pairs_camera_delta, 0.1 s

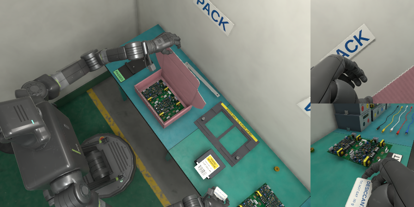R 330 461 1072, 43 -21 88, 75 63 -21, 44, tips 15 7 124, 15 87 125, 6 45 62, -10 42 56, -22 41 51. L 91 -261 1016, 49 3 87, -73 56 39, 28, tips 15 -25 125, 21 -68 125, 4 -69 125, -13 -69 122, -27 -71 109. Base. Camera 1244, 1 -35 -94

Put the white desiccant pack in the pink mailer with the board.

R: position x=-8 y=-36 z=-23 rotation rx=-0.6 ry=-1.2 rz=-3.2 grip=-15 thumb thumb_x=+1 thumb_y=+13 thumb_z=+0 index index_x=+1 index_y=-13 index_z=+0 middle middle_x=+0 middle_y=+0 middle_z=+0 ring ring_x=+0 ring_y=+0 ring_z=+0 little little_x=+1 little_y=-1 little_z=+1 | L: position x=+0 y=+0 z=+0 grip=+1 thumb thumb_x=+0 thumb_y=+0 thumb_z=+0 middle middle_x=+0 middle_y=+0 middle_z=+0 ring ring_x=+0 ring_y=-1 ring_z=+0 little little_x=+0 little_y=+0 little_z=+0 | base forward=+0 left=+0 turn_left=+0.0
